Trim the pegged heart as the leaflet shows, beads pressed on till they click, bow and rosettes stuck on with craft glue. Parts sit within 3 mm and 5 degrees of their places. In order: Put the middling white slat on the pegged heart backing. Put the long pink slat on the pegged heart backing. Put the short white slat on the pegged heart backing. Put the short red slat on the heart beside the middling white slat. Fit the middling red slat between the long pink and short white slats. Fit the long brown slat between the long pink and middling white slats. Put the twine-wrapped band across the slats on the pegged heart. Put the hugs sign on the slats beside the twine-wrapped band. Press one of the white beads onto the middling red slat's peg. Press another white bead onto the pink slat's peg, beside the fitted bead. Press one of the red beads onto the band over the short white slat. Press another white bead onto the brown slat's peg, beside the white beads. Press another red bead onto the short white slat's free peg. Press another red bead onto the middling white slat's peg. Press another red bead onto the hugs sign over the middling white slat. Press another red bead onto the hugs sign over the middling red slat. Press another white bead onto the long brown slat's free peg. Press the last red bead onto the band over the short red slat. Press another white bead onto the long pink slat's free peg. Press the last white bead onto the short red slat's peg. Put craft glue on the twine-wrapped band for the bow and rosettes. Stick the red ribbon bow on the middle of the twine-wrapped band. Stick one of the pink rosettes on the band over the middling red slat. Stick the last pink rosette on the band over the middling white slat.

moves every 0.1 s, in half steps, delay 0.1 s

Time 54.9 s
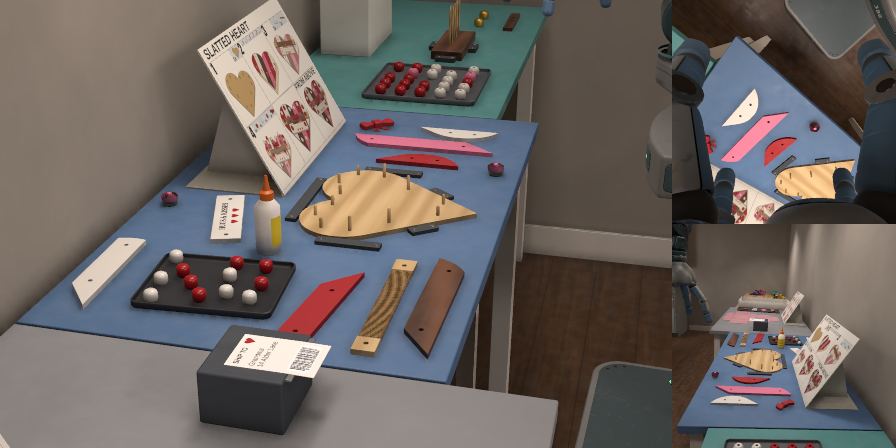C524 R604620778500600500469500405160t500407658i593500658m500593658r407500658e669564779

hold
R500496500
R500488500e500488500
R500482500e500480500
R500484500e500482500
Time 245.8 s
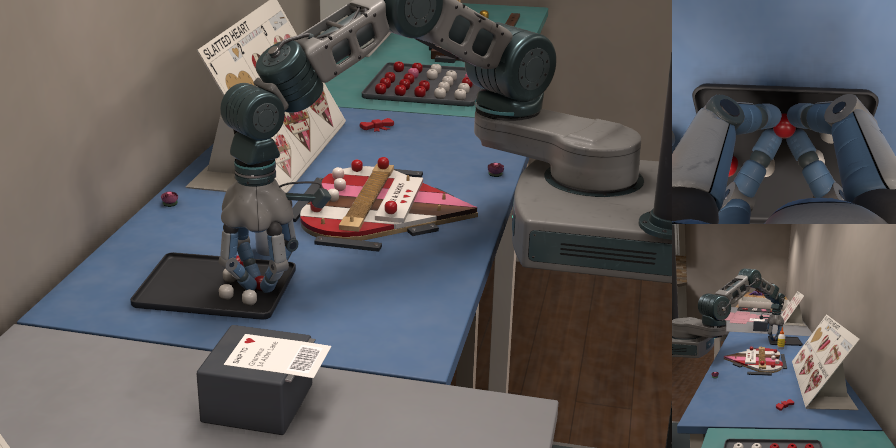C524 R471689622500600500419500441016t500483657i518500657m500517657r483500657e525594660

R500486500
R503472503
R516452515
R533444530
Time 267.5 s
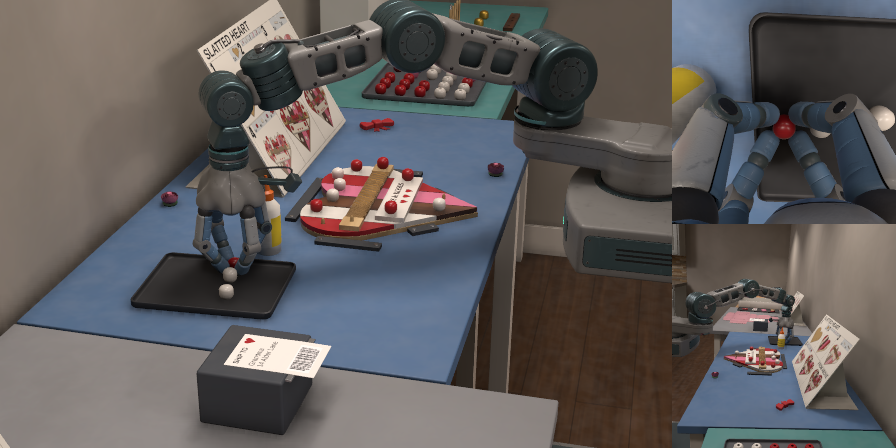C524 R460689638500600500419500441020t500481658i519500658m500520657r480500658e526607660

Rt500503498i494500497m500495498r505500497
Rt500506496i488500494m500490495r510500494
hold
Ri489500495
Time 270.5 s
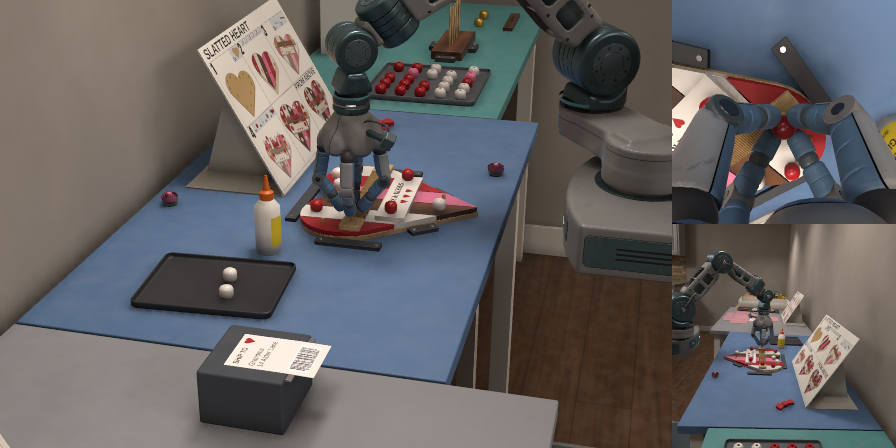C524 R506680671500600500401500515016t500483657i517500657m500518657r482500657e565578688

R500510500
R500510500
hold
hold
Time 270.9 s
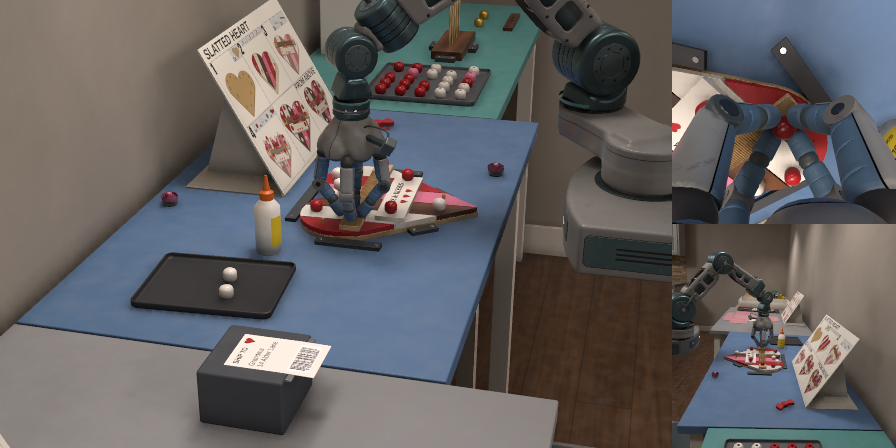C524 R506682671500600500401500515016t500483657i517500657m500518657r482500657e565579688

R500500500
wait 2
R500508500t500510495i481500490m500482490r517500491
R500516500t500511495i480500489r518500490
R500516500m500481490
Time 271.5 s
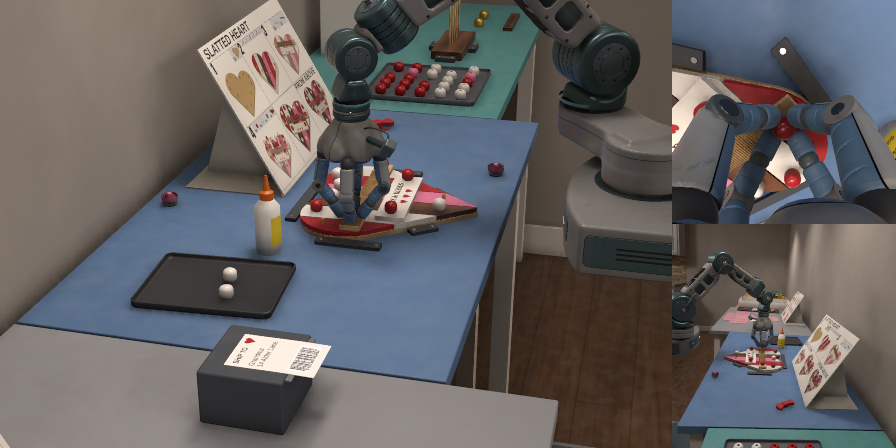C524 R506683671500600500401500515016t500483657i517500657m500518657r482500657e564579688

R500516500
hold
hold
hold
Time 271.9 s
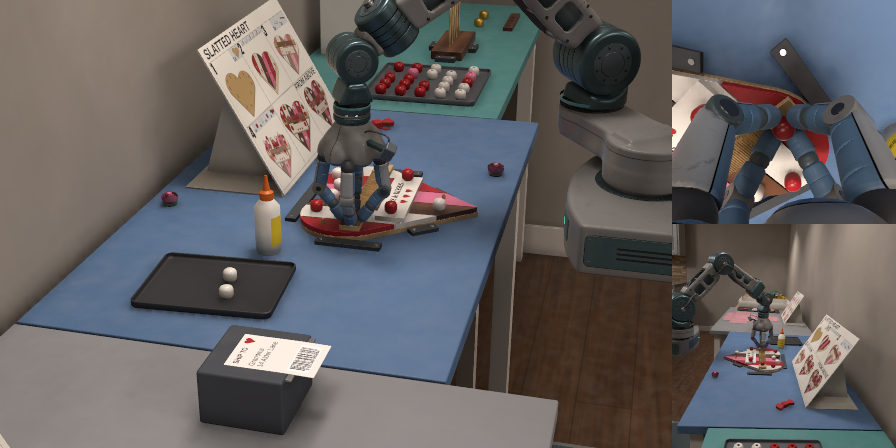C524 R506684671499600500401499515015t500483657i517500657m500517656r483500657e564579688

R500506500
R500498500t500509496i485500492m500487493r514500493
Rt500503499i495500498m500495498r505500498
Rt500499500i501500500m500501500r499500500
Rt500497500i503500500m500503500r497500500
Rt500495500i505500500m500504500r495500500
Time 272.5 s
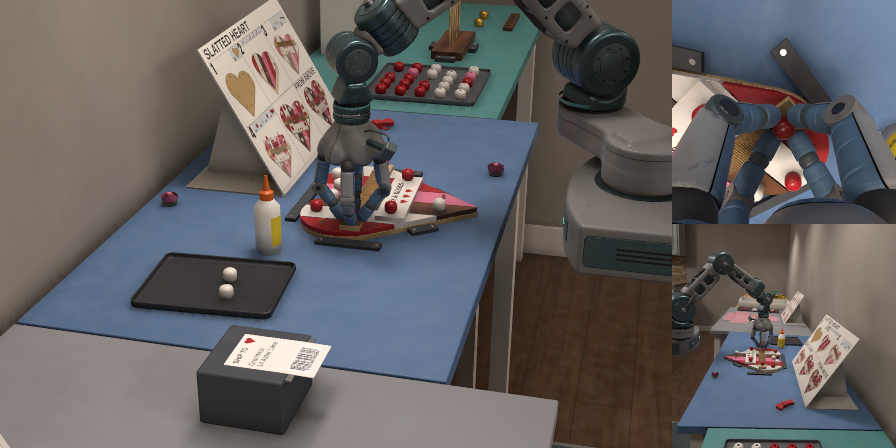C524 R506683671500600500401500515017t500482657i518500658m500518657r482500657e564579688

hold
Ri504500500
Rt500498500m500502500
R500496500i502500500r499500500
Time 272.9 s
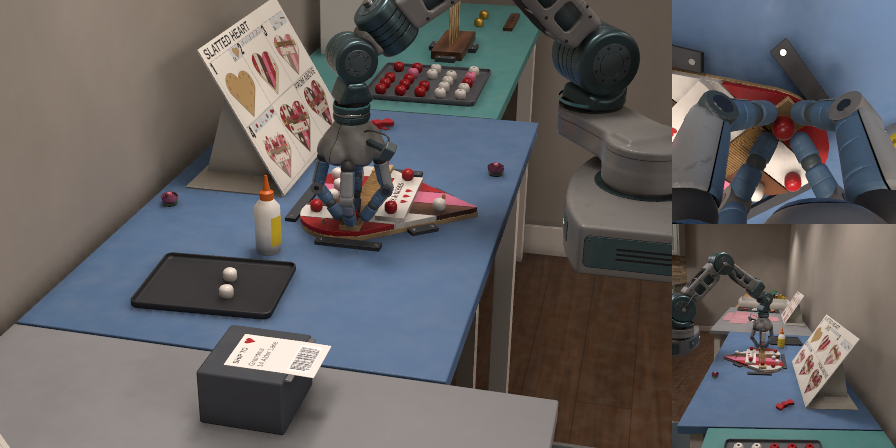C524 R506683671500600500401500515025t500478657i522500658m500522657r477500657e564579688

R498484499t500498500m500502500r499500500
R496472494t500494500i506500500m500506500r494500500
R486466466
R471464432
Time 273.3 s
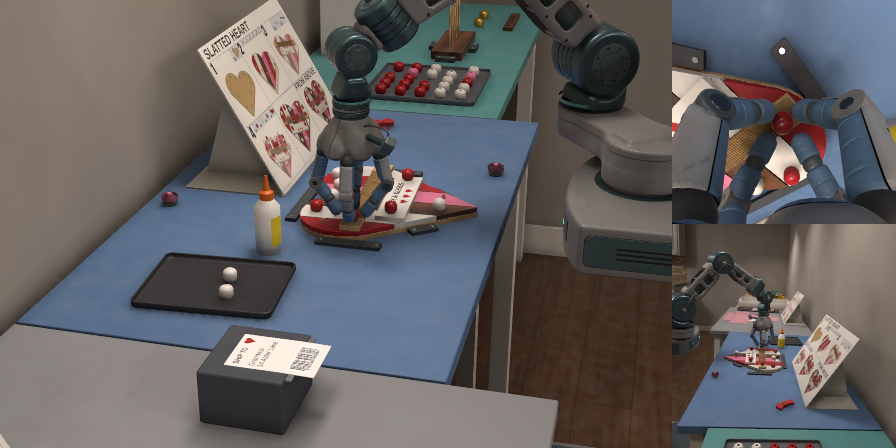C524 R505680670500600500401500515031t500475657i525500658m500524657r475500657e565578688

R456468400
R443476385e448526436
R425486386e429542429
R410496397e418550426
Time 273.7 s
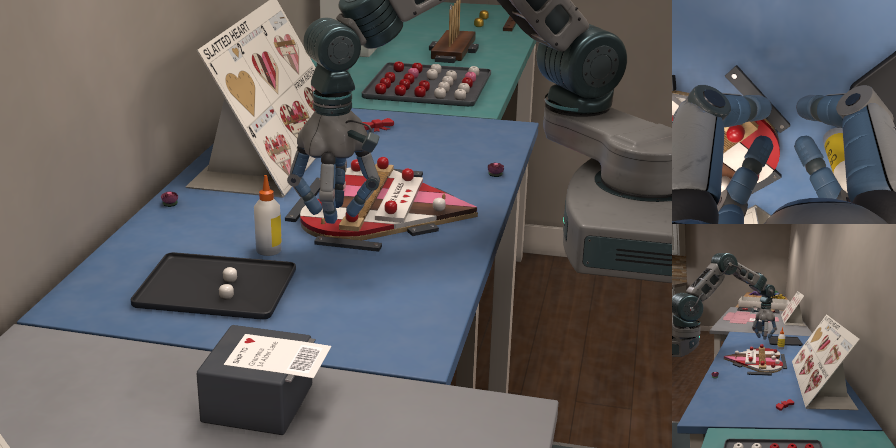C524 R497674652500600500401500515039t500471657i529500658m500529657r471500657e558580678

R390510419e405564430
R380520439
R383524458
R399522468499500502500
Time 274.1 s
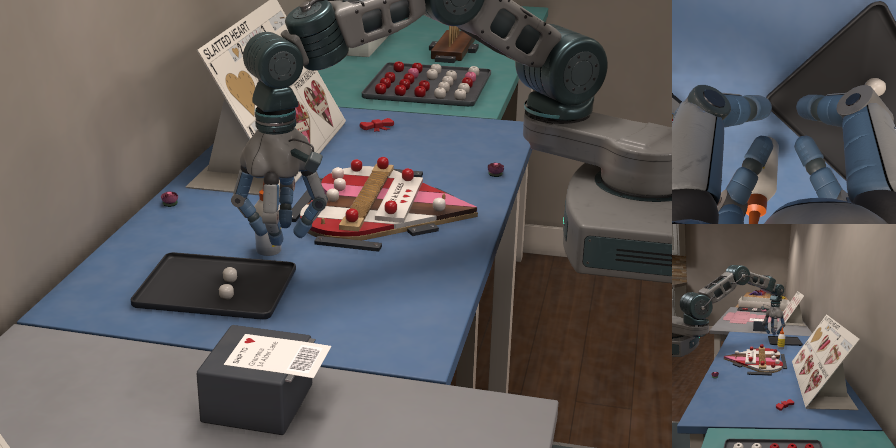C524 R475675634501600500401501515039t500471657i529500658m500529657r471500657e538593664

R428516480
R455510489
R479504498
R492502499
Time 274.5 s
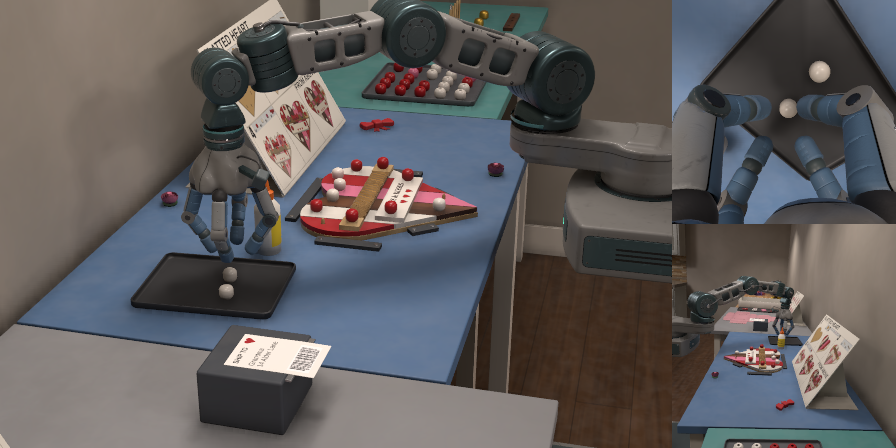C524 R459678629501600500401501515039t500471657i529500658m500529657r471500657e526604655

hold
R500500500
hold
R499506502t500504500i495500500m500496500r504500500
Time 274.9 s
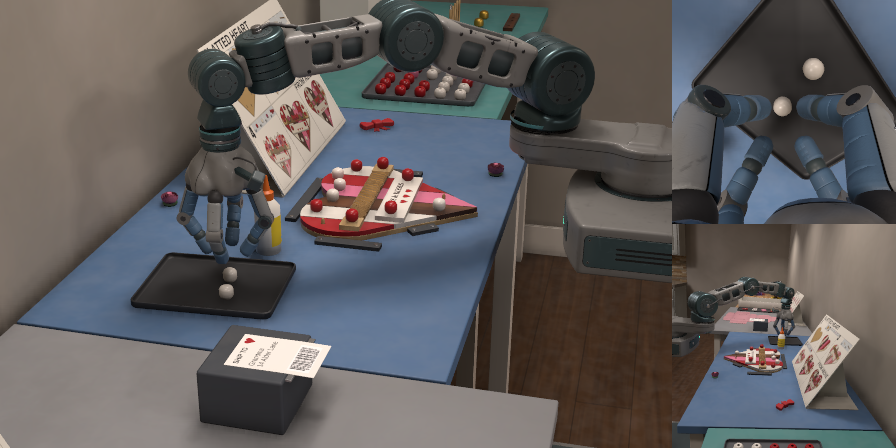C524 R458678629500600500401500515039t500471657i529500658m500529657r471500657e525605654

R502518501
R502532501r504500500
R502540501i496500498m500497499r503500499
R500538500t500505498i492500496m500493497r508500497
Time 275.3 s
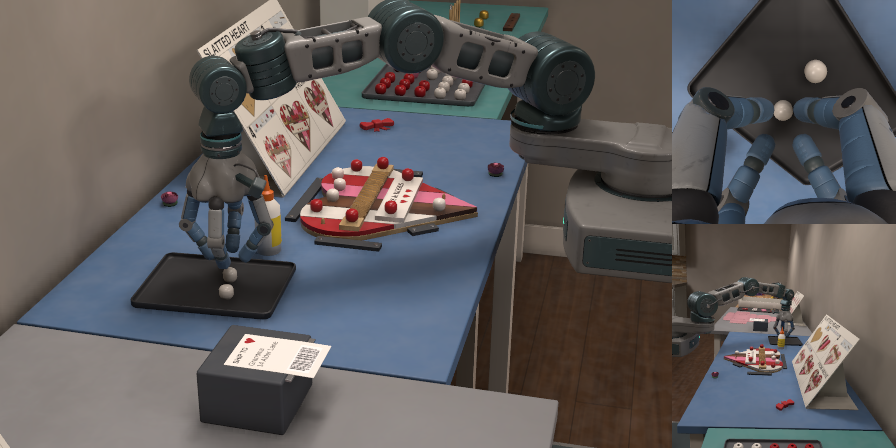C524 R458682629500600500401500515032t500474657i525500658m500526657r474500657e525606654

R500532500t500501500i497500499m500498500r502500499
R500520500t500503499i494500498m500495498r506500498
Rt500505498i491500497m500492497r509500497
Rt500498501i504500502m500503502r497500502
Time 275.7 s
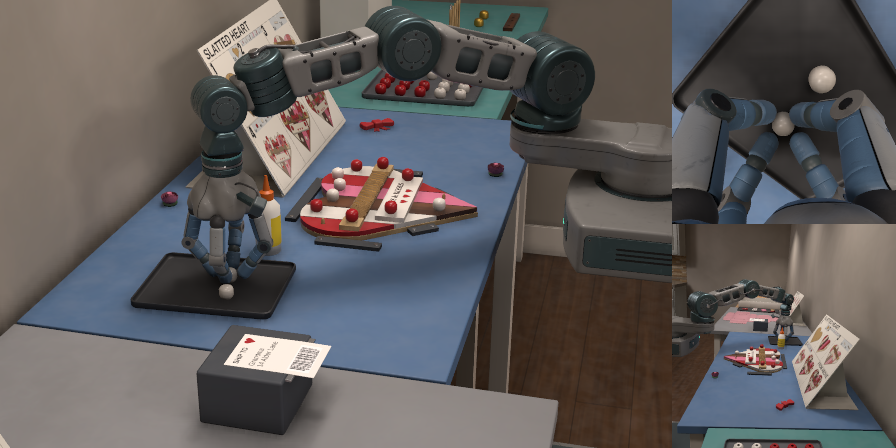C524 R458689629500600500401500515026t500477656i520500655m500522656r479500656e524609654

Rt500497502i507500503r494500503
Rt500497501i503500501m500504502r498500501
Rt500503499i494500498m500496498r506500498
Rt500508497i487500495m500489495r512500495
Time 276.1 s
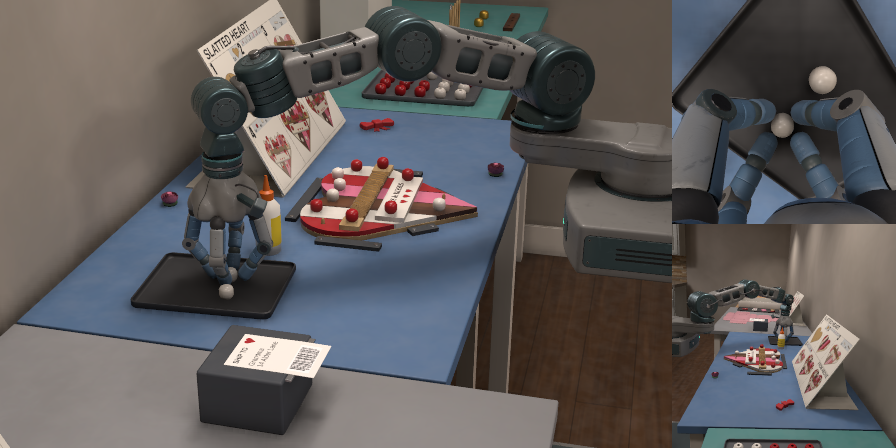C524 R458689629500600500401500515028t500476657i523500657m500523657r477500657e524609654

Rt500503501i498500501m500497501r503500501
Rt500497502i505500502r496500502
Rt500499500i500500501m500503501r501500500
Rt500503498i494500497m500496498r507500497
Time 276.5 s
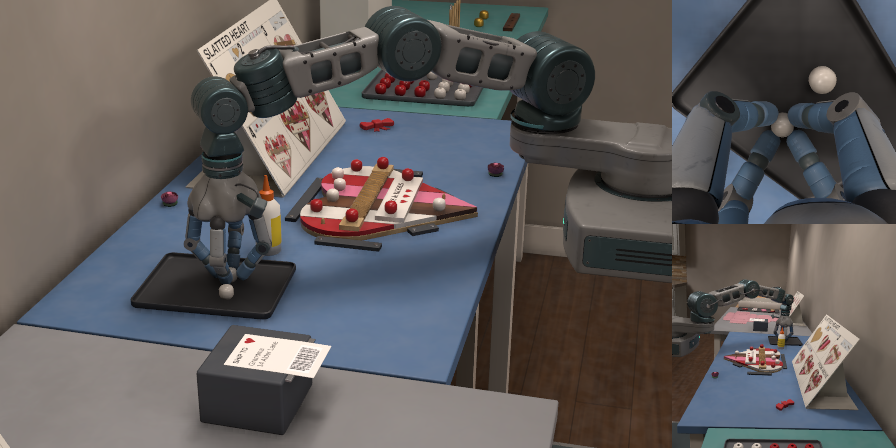C524 R458689629500600500401500515021t500479657i519500657m500518656r480500657e524608654

Rt500510496i485500494m500488494r515500494
Rm500489495r513500494
hold
hold
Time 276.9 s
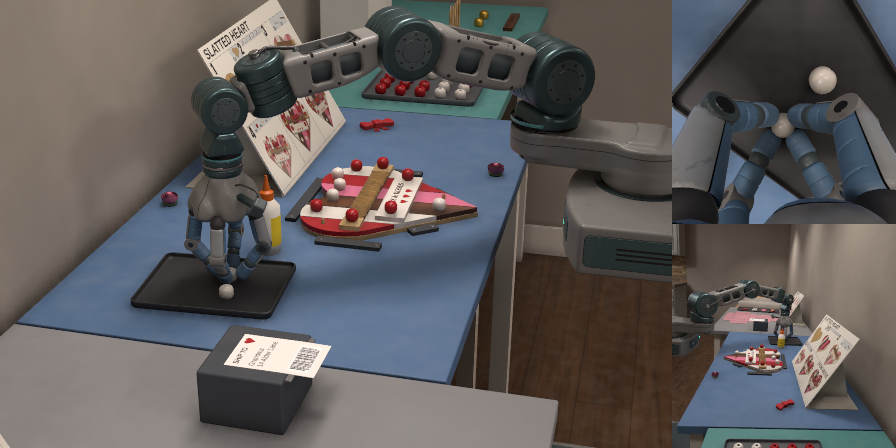C524 R458689629500600500401500515017t500480656i518500656m500516655r483500656e524609654

hold
R500486500i488500494
R504472501
R520454508500498500500e519472516
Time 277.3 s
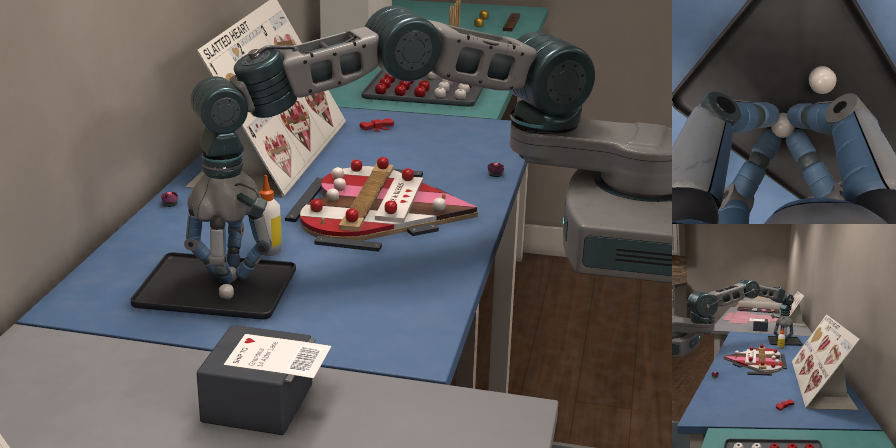C524 R458688629500600500401500515017t500480656i518500657m500516655r483500656e525608654

R544444520500496500500
R576452537500492500500
R605470549500488500500
R620482555501486498500
